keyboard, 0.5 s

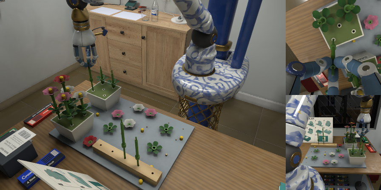R -231 413 778, -1 100 0, 8 0 -100, 4, tips 0 -11 146, 8 5 146, -9 5 146. Base. Camera 1426, 0 60 80, 100 1 0

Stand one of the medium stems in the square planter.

> f12 x4
